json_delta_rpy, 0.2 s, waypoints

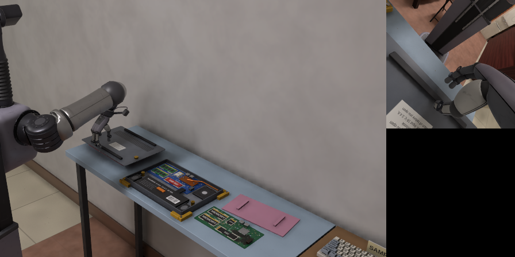R 484 -34 75, 20 -5 -98, -95 25 -20, 36, tips 12 15 104, 20 63 105, 5 63 105, -8 34 56. Base. Camera -875 -1254 991, 78 45 -43, 51 -86 3

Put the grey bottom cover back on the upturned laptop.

{"arm": {"position": {"x": -0.3, "y": -1.9, "z": 0.1}, "rotation": {"roll": 0.2, "pitch": 0.0, "yaw": 0.1}, "thumb": {"thumb_x": -0.1, "thumb_y": -0.1, "thumb_z": 0.0}, "index": {"index_x": 0.1, "index_y": 0.2, "index_z": 0.0}, "middle": {"middle_x": 0.1, "middle_y": 0.0, "middle_z": -0.7}, "ring": {"ring_x": 0.0, "ring_y": 0.0, "ring_z": 0.1}}}
